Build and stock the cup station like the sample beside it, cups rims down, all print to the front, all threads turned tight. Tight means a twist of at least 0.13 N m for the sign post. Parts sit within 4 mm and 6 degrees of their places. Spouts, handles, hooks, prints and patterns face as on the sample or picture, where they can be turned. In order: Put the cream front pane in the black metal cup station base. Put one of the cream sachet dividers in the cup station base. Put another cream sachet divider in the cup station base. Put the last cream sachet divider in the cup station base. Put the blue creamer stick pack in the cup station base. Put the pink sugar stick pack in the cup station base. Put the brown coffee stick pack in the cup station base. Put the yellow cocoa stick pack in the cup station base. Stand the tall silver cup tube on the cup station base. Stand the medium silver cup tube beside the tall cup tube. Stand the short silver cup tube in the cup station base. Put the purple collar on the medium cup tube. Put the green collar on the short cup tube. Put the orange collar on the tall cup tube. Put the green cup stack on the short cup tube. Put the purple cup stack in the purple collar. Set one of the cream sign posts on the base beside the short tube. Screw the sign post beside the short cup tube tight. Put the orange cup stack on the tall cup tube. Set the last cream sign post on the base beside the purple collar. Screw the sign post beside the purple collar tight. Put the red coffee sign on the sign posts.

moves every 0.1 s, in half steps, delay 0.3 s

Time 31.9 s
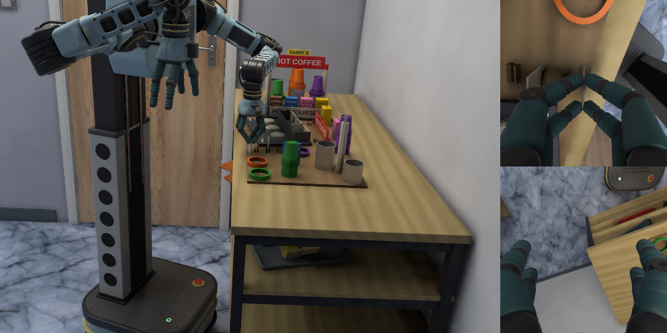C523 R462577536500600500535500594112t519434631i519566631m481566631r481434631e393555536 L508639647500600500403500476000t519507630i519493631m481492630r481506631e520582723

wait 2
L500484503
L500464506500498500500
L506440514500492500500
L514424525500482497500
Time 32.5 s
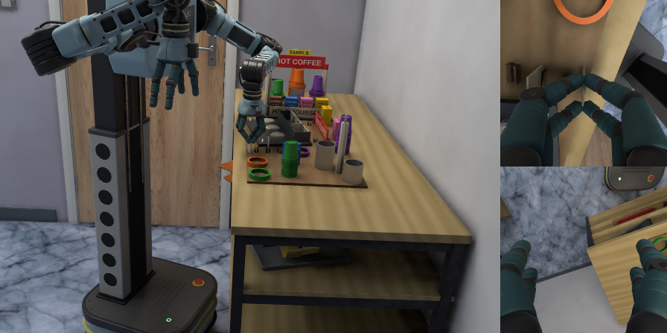C523 R462577536500600500535500594112t519434631i519566631m481566631r481434631e393555536 L508639647500600500403500476000t519507630i519493631m481492630r481506631e520582723

L526430542500468497500
L536444555500456497500
L543466565500450497500
L546480568501448496500
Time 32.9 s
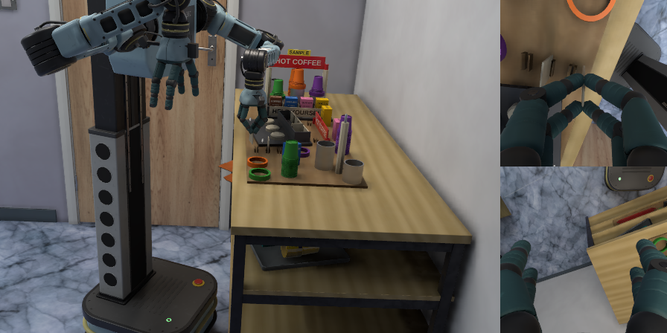C523 R462577536500600500535500594112t519434631i519566631m481566631r481434631e393555536 L511627651501600500406501465000t519507630i519493631m481492630r481506631e522578726

L546490570500448494500
L544494569500446494500
L544494569500446494500
L544494569499446496500
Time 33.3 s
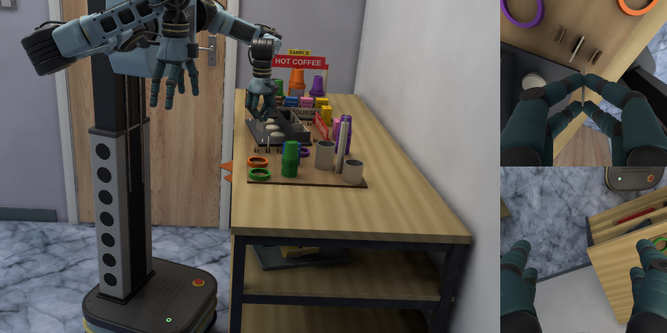C523 R462577536500600500535500594112t519434631i519566631m481566631r481434631e393555536 L518624660503600500418502442000t519507630i519493631m481492630r481506631e519574737

L546494568499448496500
L544494569499448496500
L544494569499448496500
L544494569499446493500
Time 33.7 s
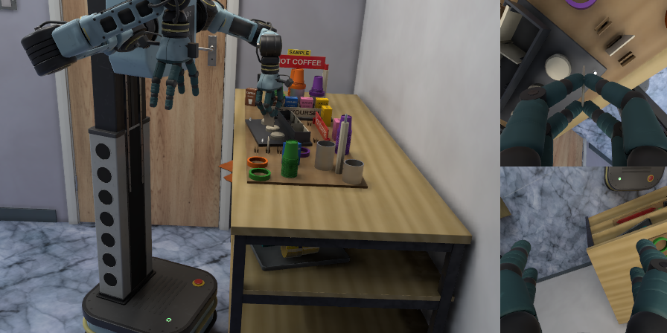C523 R462577536500600500535500594112t519434631i519566631m481566631r481434631e393555536 L526623671505600500440503420000t519507630i519493631m481492630r481506631e515571747

L546494568497446494500
L546494568497446494500
L546494568497448494500
L544494569497448494500
